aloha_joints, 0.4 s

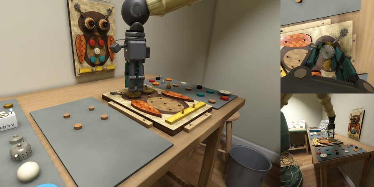R joints 130 36 49 108 -62 -68 -10, 706 -152 844, 0 0 -100, 91 -42 0, 42. Torso joints 426. Camera 288 202 1008, 69 -64 -34, -67 -74 3
[2.275, 0.624, 0.849, 1.885, -1.087, -1.190, -0.178, 0.37, 0.426]

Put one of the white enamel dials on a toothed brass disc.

[2.270, 0.622, 0.844, 1.887, -1.092, -1.181, -0.176, 0.27, 0.426]
